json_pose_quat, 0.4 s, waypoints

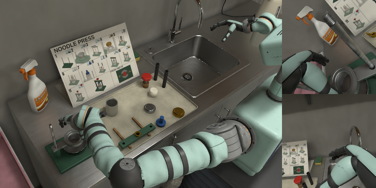R 396 -272 344, 34 73 -60, 92 -40 3, 81, tips 13 -10 103, 18 89 104, 3 90 105. L 509 465 127, 5 2 -100, -98 -19 -5, 81, tips 13 10 103, 18 -89 104, 3 -89 105. Base. Camera -88 760 996, 47 -53 -71, -69 -72 8
{"right": {"position": [0.396, -0.272, 0.344], "rotation": [0.235, -0.745, -0.495, -0.381], "gripper": 0.081, "thumb": [0.013, -0.010, 0.103], "index": [0.018, 0.089, 0.104], "middle": [0.003, 0.090, 0.105]}, "left": {"position": [0.509, 0.465, 0.127], "rotation": [0.023, -0.773, 0.634, -0.011], "gripper": 0.081, "thumb": [0.013, 0.010, 0.103], "index": [0.018, -0.089, 0.104], "middle": [0.003, -0.089, 0.105]}, "base": [0.000, 0.000, 0.000]}

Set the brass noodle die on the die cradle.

{"right": {"position": [0.396, -0.273, 0.344], "rotation": [0.235, -0.745, -0.494, -0.382]}, "left": {"position": [0.510, 0.451, 0.217], "rotation": [0.022, -0.773, 0.634, -0.010], "thumb": [0.013, 0.014, 0.102], "index": [0.018, -0.091, 0.102], "middle": [0.003, -0.092, 0.104]}, "base": [0.000, 0.000, -0.001]}
